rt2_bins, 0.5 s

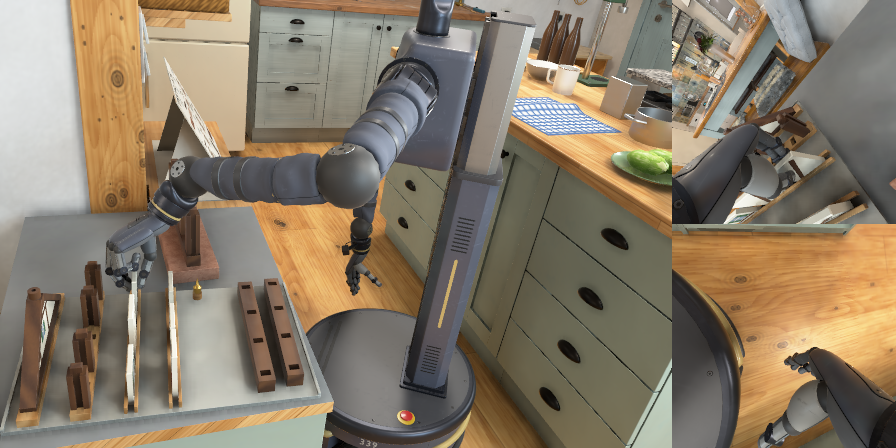R 121 -309 288, -65 17 -74, 69 -29 -67, 96, tips 15 -12 123, 21 106 124, 4 106 125, -13 107 122, -28 104 102. L 469 546 778, -11 19 -98, -88 -48 0, 4, tips 15 -36 124, 24 -55 125, 7 -55 126, -10 -40 64, -21 -39 57. Base. Camera -10 1325 1413, 14 -87 -48, -97 -22 12

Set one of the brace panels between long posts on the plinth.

0 128 128 128 128 128 128 0 128 128 128 128 128 128 128 128 128 128 128 128 128 128 128 133 106 187 128 128 72 255 128 128 128 128 128 128 128 129 127 128 128 124 128 127 125 128 128 128
